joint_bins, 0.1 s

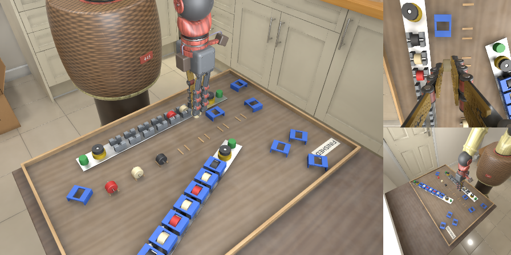R joints 15 19 42 92 1 27 87, 533 -134 92, 0 1 -100, 97 -23 0, 15. Torso joints 367. Base. Camera 940 -641 599, -48 57 -67, 78 63 -2

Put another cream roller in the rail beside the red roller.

135 124 131 134 128 124 121 0 128 128 128 128
